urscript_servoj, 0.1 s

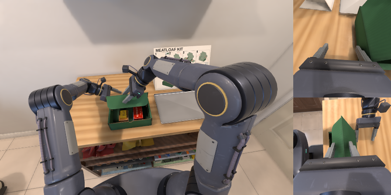R joints -49 31 -37 91 41 62 -93, 467 40 191, 4 63 -78, 100 -1 5, 43. L joints 0 57 -15 62 49 75 -119, 614 96 42, 0 -82 -58, -100 1 -1, 90. Torso joints 470. Base. Head -8 47. Camera 53 -11 624, 67 -9 -73, -14 -99 0
servoj([-0.8485, 0.5398, -0.6415, 1.5859, 0.7100, 1.0748, -1.6281]) # right
rq_move(155) # right
servoj([-0.0078, 1.0025, -0.2672, 1.0834, 0.8601, 1.3158, -2.0686]) # left
rq_move(46) # left
set_torso([0.470])
set_base([0.000, 0.000, 0.0000])
set_head([-0.1399, 0.8209])

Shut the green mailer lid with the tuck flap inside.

servoj([-0.9767, 0.4913, -0.6611, 1.7601, 0.6441, 0.8277, -1.6471]) # right
rq_move(141) # right
servoj([-0.0079, 1.0029, -0.2672, 1.0826, 0.8601, 1.3163, -2.0678]) # left
